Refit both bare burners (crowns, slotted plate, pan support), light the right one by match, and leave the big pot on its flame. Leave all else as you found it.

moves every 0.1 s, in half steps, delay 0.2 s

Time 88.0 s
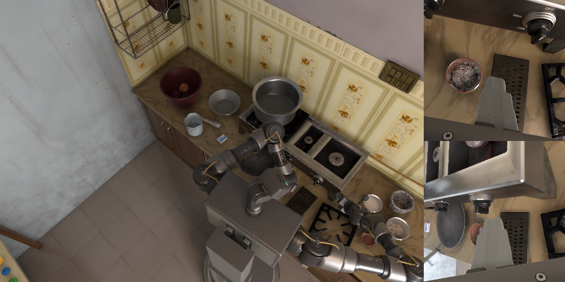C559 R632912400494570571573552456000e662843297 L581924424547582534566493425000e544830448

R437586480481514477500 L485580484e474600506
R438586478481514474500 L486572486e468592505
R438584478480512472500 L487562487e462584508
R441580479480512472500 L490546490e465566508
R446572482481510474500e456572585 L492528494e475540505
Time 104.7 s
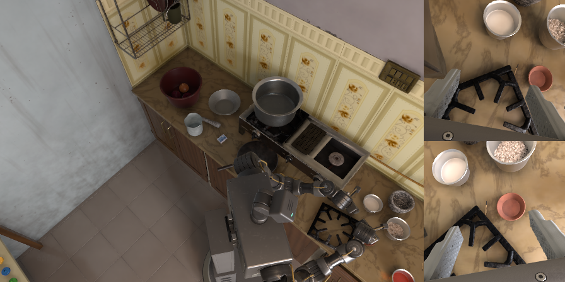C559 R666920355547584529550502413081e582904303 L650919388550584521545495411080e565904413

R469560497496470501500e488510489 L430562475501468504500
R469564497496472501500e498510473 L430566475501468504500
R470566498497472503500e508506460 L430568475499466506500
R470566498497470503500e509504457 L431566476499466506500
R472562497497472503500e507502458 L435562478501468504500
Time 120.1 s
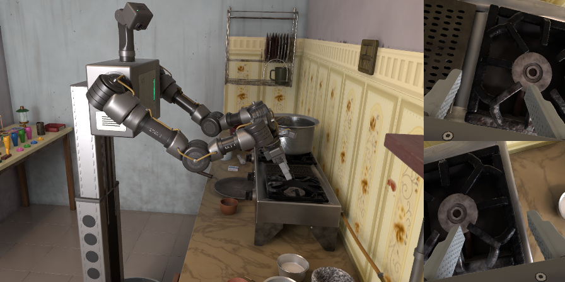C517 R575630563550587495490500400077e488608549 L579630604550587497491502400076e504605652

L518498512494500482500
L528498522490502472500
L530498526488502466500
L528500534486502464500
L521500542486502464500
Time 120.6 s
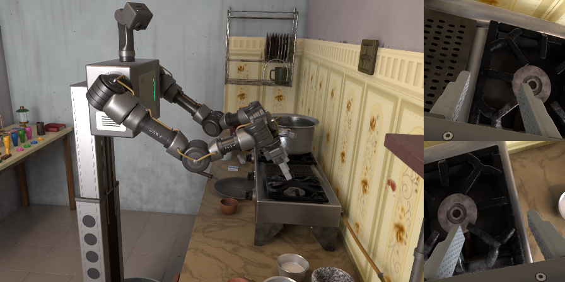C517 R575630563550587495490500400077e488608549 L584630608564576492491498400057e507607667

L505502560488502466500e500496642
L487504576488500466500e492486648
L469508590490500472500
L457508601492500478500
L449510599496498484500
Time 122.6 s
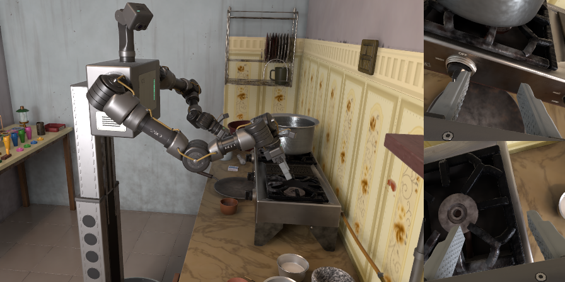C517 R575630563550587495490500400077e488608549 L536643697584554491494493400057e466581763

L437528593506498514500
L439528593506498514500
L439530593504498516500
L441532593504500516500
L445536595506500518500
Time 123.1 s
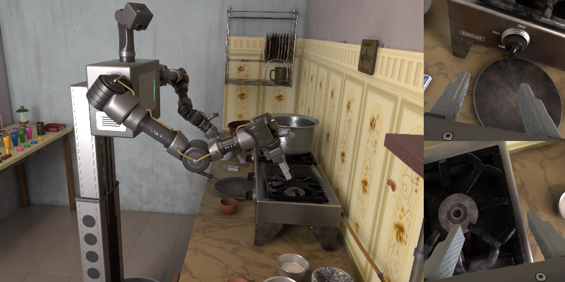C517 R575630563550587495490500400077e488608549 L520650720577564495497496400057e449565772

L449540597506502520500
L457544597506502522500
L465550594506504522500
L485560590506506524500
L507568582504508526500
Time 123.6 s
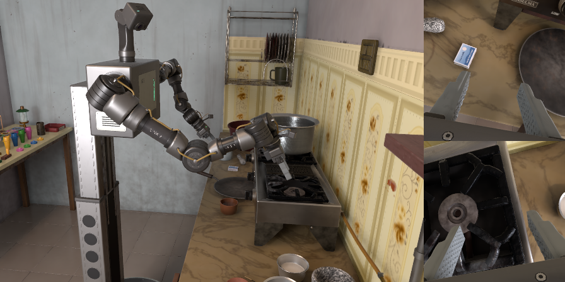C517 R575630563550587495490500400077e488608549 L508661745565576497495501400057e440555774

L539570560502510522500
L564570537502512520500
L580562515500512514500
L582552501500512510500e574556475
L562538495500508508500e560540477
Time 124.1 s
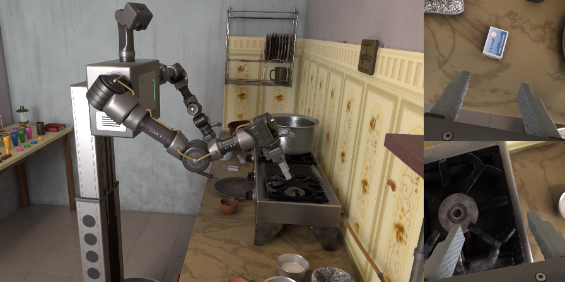C517 R575630563550587495490500400077e488608549 L519679759550587493485501401057e451565771

L546522495500506504500
L518512500
hold
hold
hold
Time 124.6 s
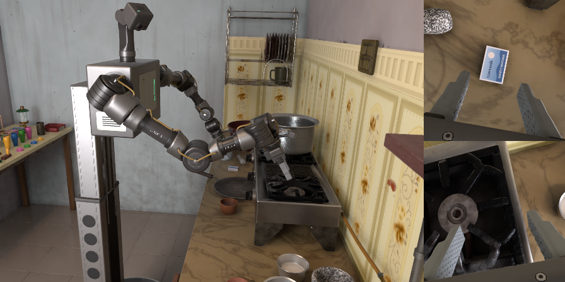C517 R575630563550587495490500400077e489608549 L529685758546588491480500402057e460572768

hold
hold
hold
L502500500
hold
hold
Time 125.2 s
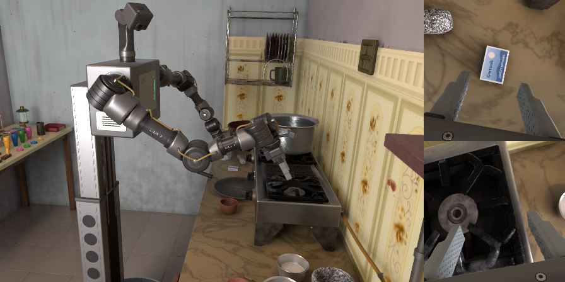C517 R575630563550587495490500400077e489608549 L529685758546588491481500402057e460572768

L500500498
hold
hold
L502512498
L506528498
L512548496
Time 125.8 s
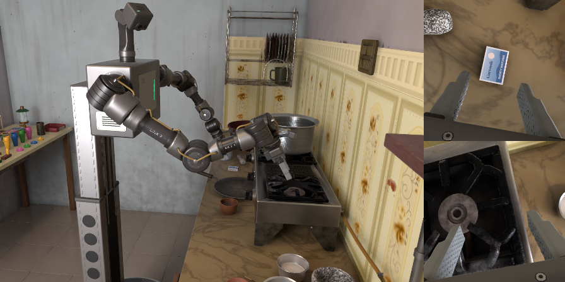C517 R575630563550587495490500400077e489608549 L529685758546588491481500402057e460572767

L516558496
L514560496500500502500
L508550498
L504538498502500500500
L500528500
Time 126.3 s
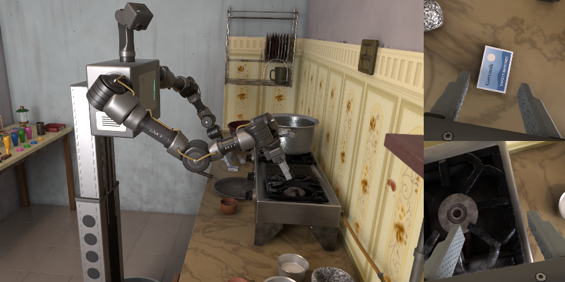C517 R575630563549587495490500400077e489608549 L532698757545589491480500402057e467583762

L500514500
hold
hold
L500500498500500500497
hold
hold
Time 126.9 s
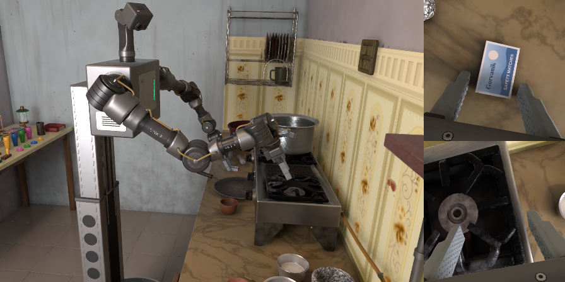C517 R575630563550587495490500400077e489608549 L532703757546589491480500402057e468586760

L500500502500500500497
hold
L500500500500500500497
hold
L500500500500500500497
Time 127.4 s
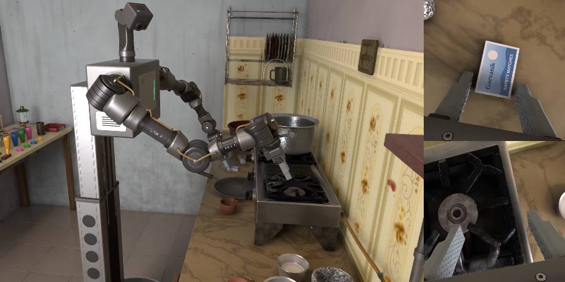C517 R575630563550587495490500400077e489608549 L532703757545589491480500402048e468586760

hold
L500500500500500500497
hold
L500500500500500500497
hold
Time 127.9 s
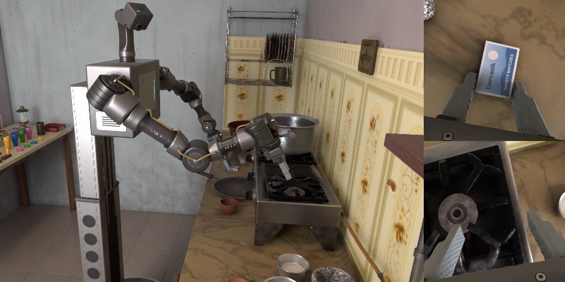C517 R575630563550587495490500400077e489608549 L532703757545589491480500402042e468586760

L500500500500500500497
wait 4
R518498494504500492479 L500484500
R536494488508500482500 L500466500
R552492477512498474500 L496440500
R562490473516498468500 L492422498
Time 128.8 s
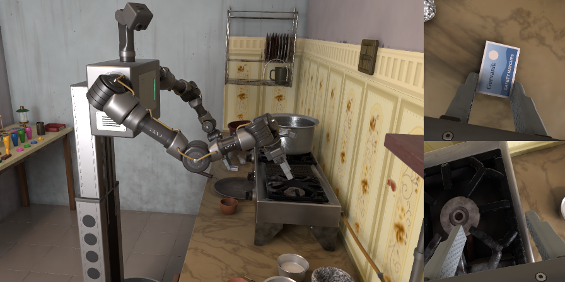C517 R579630562554584497490502401058e488608543 L532700757545589491480500402039e467584761

R570486471518496466500 L490410490
R570482475520496464500 L494406476498498502500
R572476477520496464500e487500460 L503412456498496504500
R570470479518498464500 L513420440498496506500
R570456481518498464500 L517426428496496506500
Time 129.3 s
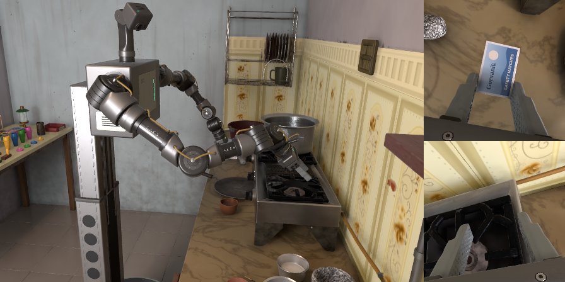C517 R595626556575565510496519402056e486606526 L531678753545589491482500402039e459569769

R560444489518498464500 L519426428496494506500
R534426512516502472500 L519424426496494508500
R502416538514506484500 L517426428496494508500
R469422560514510496500 L517426428496494506500
R445444571512512504500e492526536 L517426428496494506500
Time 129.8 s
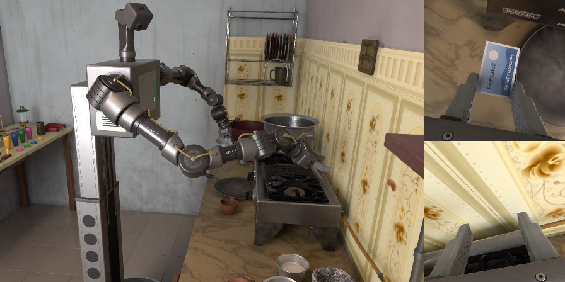C517 R607611557589543516501533406056e487604525 L535658734540591491487496401039e461564769

R431462577512512510500e489534546 L517426426496494506500
R429478577514512512500e489534552 L517428426498494508500e556484477
R427488579518514512500 L519430422498496508500
R425498581520514510500 L521430420496496506500
R423506581522512508500 L519438418496494506500
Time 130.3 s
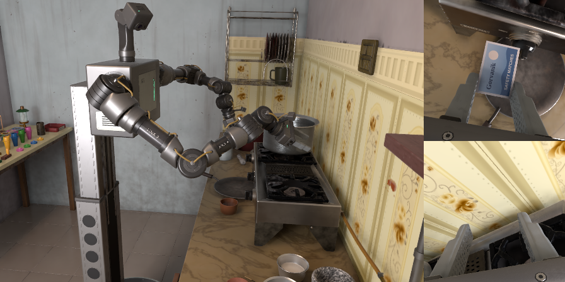C517 R590601577587547513489545411056e484612537 L540640715536593491492493401039e473561764

R423512583524512508500 L519444414498494508500
R425520583526512506500 L521450408496494508500e583464441
R431526581530512504500 L523458404496494508500e579444435
R433532579532510504500 L525466402498494508500e577434429
R433534579534510502500 L525474400498494506500e573438421
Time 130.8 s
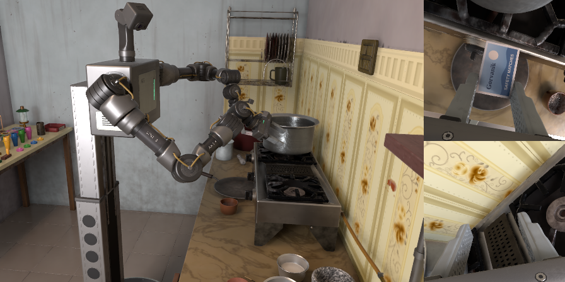C517 R571605598586549514477562425056e479619542 L545626693530595489498489401039e492553751

R435536579536510500500 L525482400496494506500e569454413
R439540575536510498500 L523490400496494506500e561476417
R443542575536508498500 L525496396496494506500
R449546569536508498500e544442501 L527502398496494506500
R451548567536508498500e544444529 L525504398496496506500
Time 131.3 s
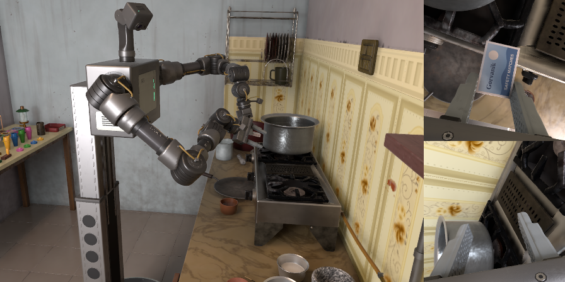C517 R555614618588543521472582451056e485611535 L551622667526596488504487401039e510543729

R455546563536508496500e541450553 L525504398496496506500
R471544554532506496500 L523504404498494506500
R493542546526506496500 L521504412498494504500
R514532528516504498500 L515502432498496502500
R526518512 L509500454498498502500
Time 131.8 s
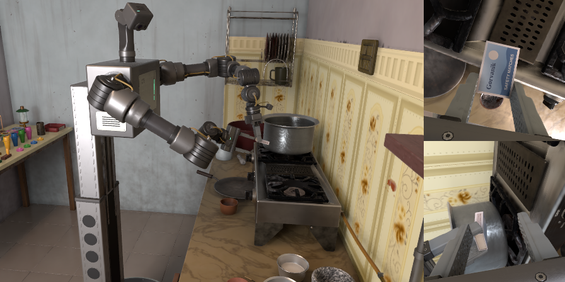C517 R547626633591532526473594479056e491604547 L558623642521597487510485402039e520544705

R522508502 L504500478
hold
L500500502
hold
hold
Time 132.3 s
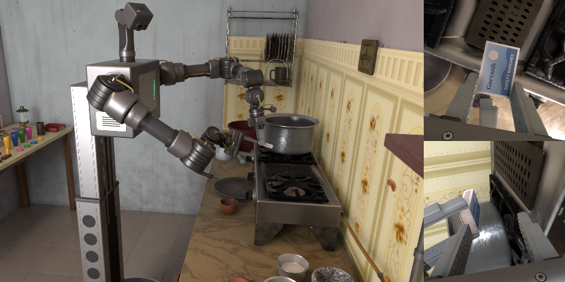C517 R551628634591531526473595482056e489607548 L559623636520597487511484402039e521544699

hold
R500500498
R500500498
R500500498
hold
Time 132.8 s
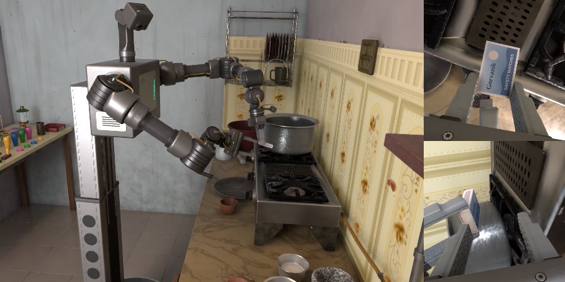C517 R551628634591531526473595482056e489607547 L559623636520597487511484402039e521544699

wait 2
R504502500
R508504502500498502500
R510504502
R510502502
R510502502
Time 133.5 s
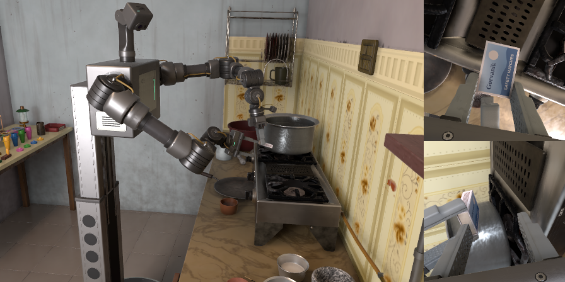C517 R552629634591532527472594481056e488609547 L559623636520597487511484402039e521544699

R510502500
R510504500
R512504500
R512502502
R510502500
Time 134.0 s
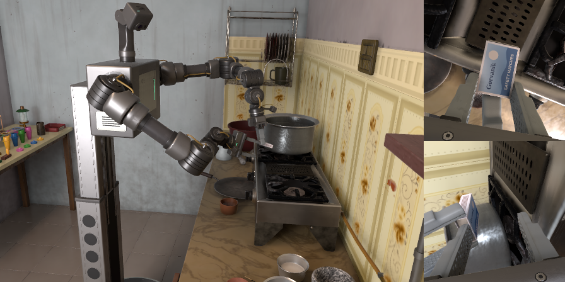C517 R555630634591532527472594482056e487610547 L559623636520597487511484402039e521544699

R510502500
R510504500
R510504502
R510504502
R510502502
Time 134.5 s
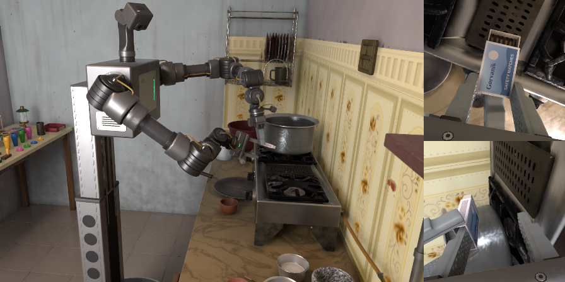C517 R558631635591532527472594482056e487610547 L559623636520597487511484402039e521544699

R510502500
R506502500
hold
hold
hold
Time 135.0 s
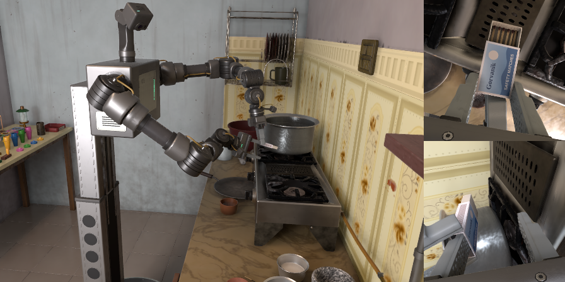C517 R560631635591532527472594481056e487611548 L559623636520597487511484402039e521544699

hold
R488496498
R474492498
R458488495
R448488487498498500500 L498500496498500498500
R437500461492490500500 L492502486494504492500
R433516433484482500500e499482408 L486502476488508486500
R433524415480474502500e488480380 L482504468484510482500
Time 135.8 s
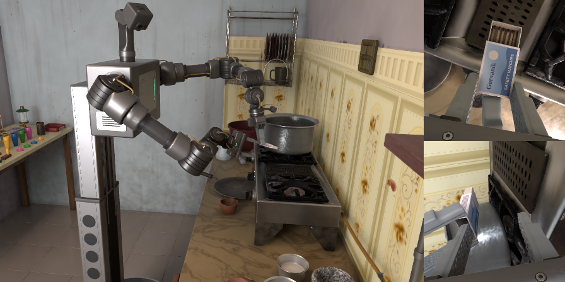C517 R550629633590532528472594480056e488608542 L559623635521597486511483402039e521545700

R433520413478470502500e478476368 L482504464482510482500
R437512419478468502500e472468372 L480504462482512480500
R443506427478468502500e474452380 L480502464480512480500
R449500435476468504500e483432392 L478504466480512480500
R455496441476468504500e491416408 L478504466480512480500
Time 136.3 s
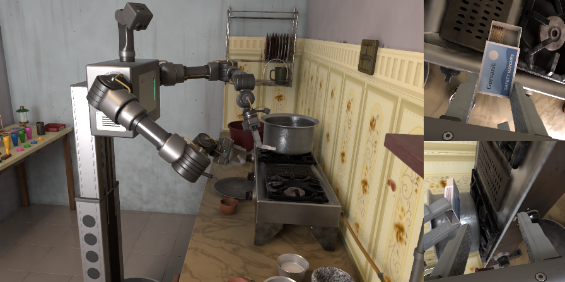C517 R534633612581540542479588458056e483601512 L554624627534589470497469405039e520551708

R461488444476468504500e497404424 L478504464480512480500
R465484450476468504500e501398438 L478504464480512480500
R471480456476468504500e507390456 L478502464480512478500
R475476460476468504500 L478502464480512478500
R482472464476466504500 L476502464478512478500
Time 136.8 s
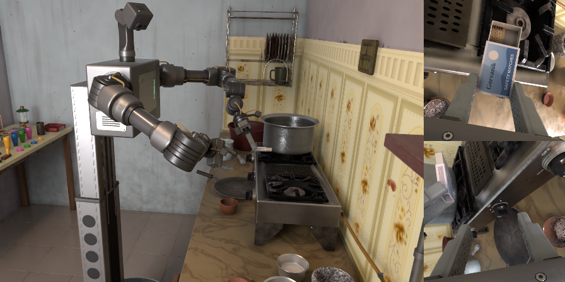C517 R523631598567552554491577437056e482578494 L548625618544575451481454413039e517562714

R484468470476466504500 L476502464478512478500
R488466474474468504500 L476502464480512478500
R492462478474468504500 L476502464480512478500
R496460484476468504500 L474502464478514478500e470572514
R498458486476470504500 L474500464478514478500e468574510
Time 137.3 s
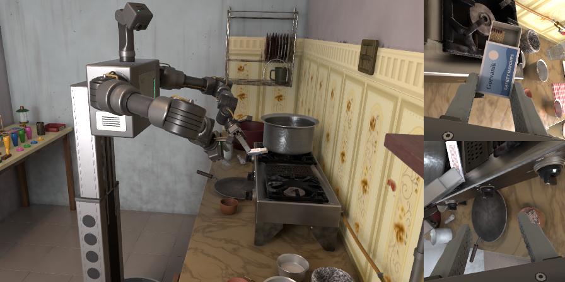C517 R519623591549565558510562422056e483553490 L542626608550556434463445425039e512579719

R500458490476470504500 L474500462478512478500e468576500
R500458492476468504500 L474500462478512478500
R502458494476468502500 L472500464478512476500
R504458494476468502500e504428536 L472500464478514476500
R504460496476470502500 L472500464478514476500
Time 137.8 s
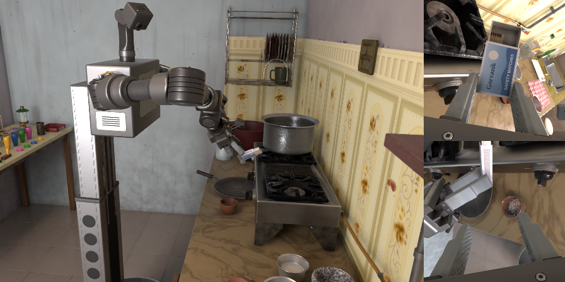C517 R518612588531578554531545417056e483533494 L536626599550533420445441441039e504597719

R502462498476470504500 L472500464478512476500
R502462500478468504500 L470502464478512478500
R502464498478468504500 L470502462478512478500
R502468498476470502500 L470500462478514476500
R500474498476470502500 L468500464478514476500
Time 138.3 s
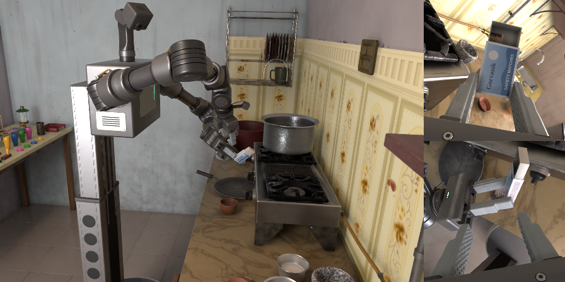C517 R519602587515589543553530421056e484518504 L528626590545506411427445460039e497611713

R498478500478468502500 L468500466478512478500
R496482498478468504500 L468502466478512478500
R494486494476468502500 L468502464478514476500
R492492492476470502500e501460562 L468502464478514476500
R488498490476470502500 L468502464478512476500
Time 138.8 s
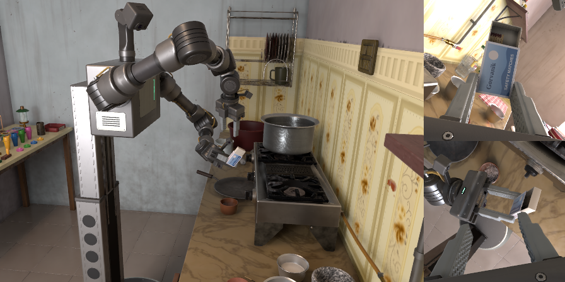C517 R519596586502596527573516434056e486507518 L520626581533480408413455479039e493621703

R486504488476470502500 L466502466478512476500
R480512486476468502500 L464502466478514476500
R476518484476468504500 L466502466478514478500
R470528480476468504500 L466502464478514476500
R466536474478470502500 L466502466478514476500
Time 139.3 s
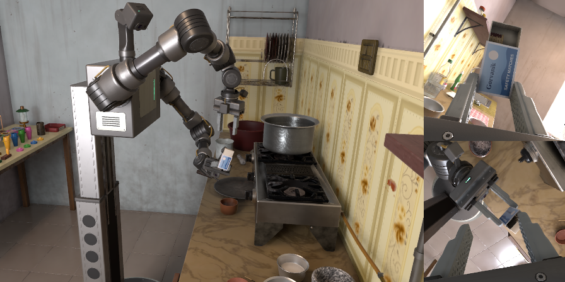C517 R515597583496600505589506455056e486501532 L511627572515457411404472498039e488628688

R460544473478470502500 L464504466478514476500
R458548471478472502500 L466504468480512478500
R462544474482476502500 L472502474484510482500
R472534480488482502500 L480502482488508486500
R484520490
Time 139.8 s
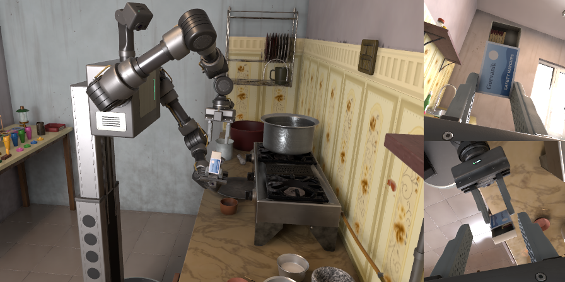C517 R506607577495599484598502479056e489502541 L503628563494439421401493512039e482633669

R494506496498498500500 L496500498
R498500500
hold
hold
hold
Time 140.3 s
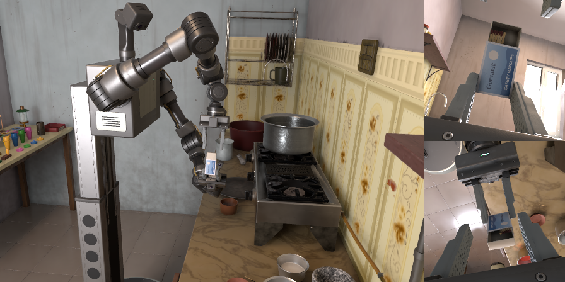C517 R503611575495598480599502484056e490503542 L501628562490437423401498515039e480633666

R500506498500500500460
R500512496500500500460 L500500500498500500500
R500516494500500500460
R500516492500500500462
R500516492
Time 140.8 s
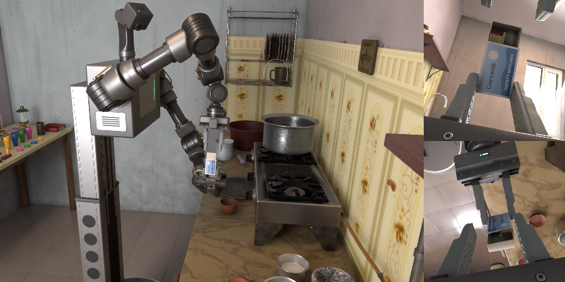C517 R503613574495598480599502484031e491505542 L501628562490436424401498515039e480633665

R500516494
R502516494
R500514492
R500510490e502502496
R498506488e498498496
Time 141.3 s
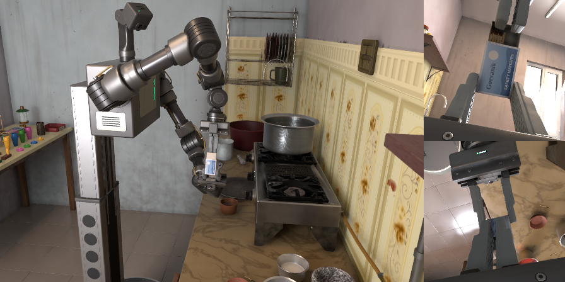C517 R503617572495598480599502484006e492508541 L501628562490436424401498515039e480633665

R498502488
R498500488 L500500500
R498498490
R498498492
hold
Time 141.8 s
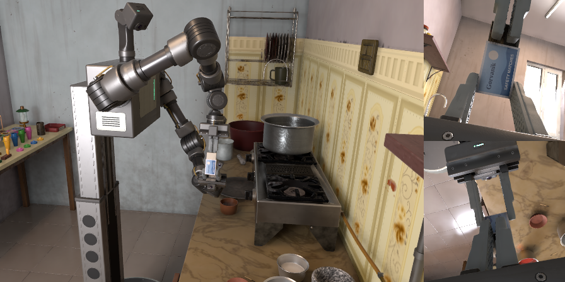C517 R503617569495598480599502484006e492507539 L501628562490436424401498515039e480633665

R500500498
hold
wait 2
R500498498500500500495
hold
hold
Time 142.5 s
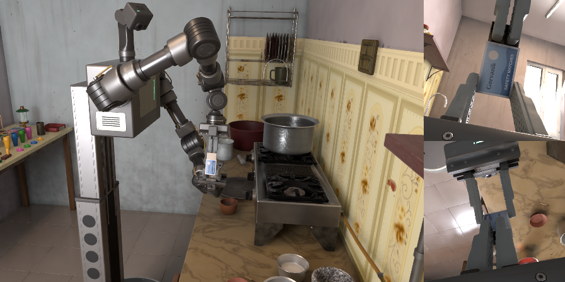C517 R503617569495598480599502484006e492507539 L501628562490436424401498515039e480633665

R500500500
hold
hold
R500496504
R500488506500498500500
R500478512
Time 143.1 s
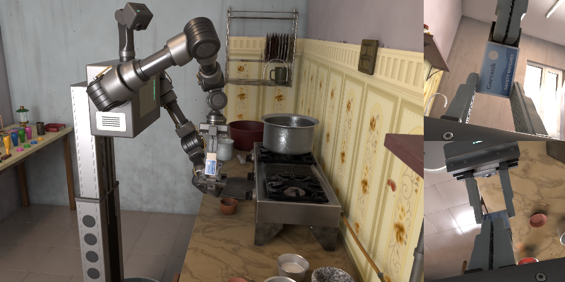C517 R503617569495598480599502484002e492507539 L501628562490436424401498515039e480633665

R502470516
R502462520
R504460524
R504462528
R504466528
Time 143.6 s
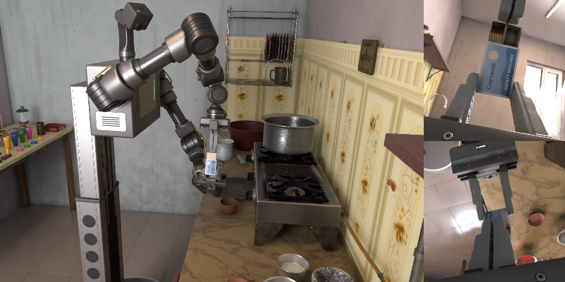C517 R503610572495598480599502485002e489502541 L501628562490436424401498515039e480633665

R502468518
R500468504
R496474480
R493484460
R491492452
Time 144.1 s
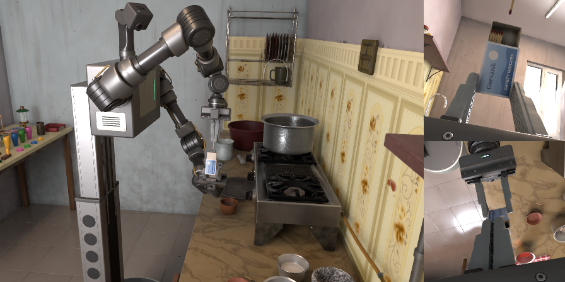C517 R504602576495598480599502485002e485497542 L501628562490436424401498515039e480633665

R493500456e488492466
R496516470
R498532486
R498542496
R498544496
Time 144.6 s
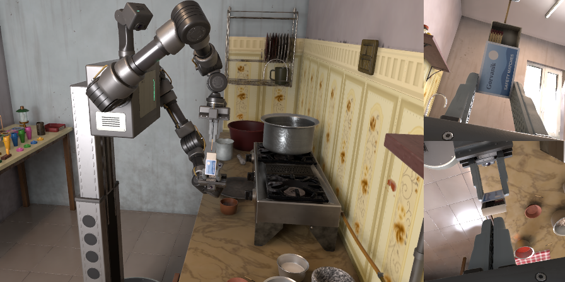C517 R502602566495598480599502485002e484497535 L501628562490436424401498515039e480633665

R498540494
R498536494
R498532494
R498530494
R498524496
